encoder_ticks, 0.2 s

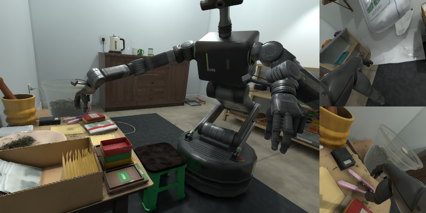R joints 86 44 -60 56 27 -85 99, 686 -530 69, 4 -5 -100, 6 -100 5, 52, tips 15 13 124, 23 80 125, 6 80 125, -10 40 66, -21 39 60. L joints 40 54 -11 129 23 -87 53, 560 348 183, 16 6 -98, -93 -33 -18, 96, tips 15 12 123, 24 -105 124, 6 -106 125, -10 -40 66, -21 -39 60. Torso joints 22. Base. Camera 1098 384 379, -74 -62 -28, -66 75 8
3022,2544,1366,2681,2358,1084,3177,52,15,13,124,23,80,125,6,80,125,-10,40,66,-21,39,60,2500,2664,1921,3518,2312,1063,2654,96,15,12,123,24,-105,124,6,-106,125,-10,-40,66,-21,-39,60,22,0,0,2048

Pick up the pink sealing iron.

3013,2521,1339,2630,2362,1128,3199,52,15,13,124,23,80,125,6,80,125,-10,41,65,-21,39,59,2501,2664,1922,3519,2313,1062,2654,96,15,12,123,24,-106,124,6,-106,125,-10,-40,67,-21,-39,60,22,0,0,2048
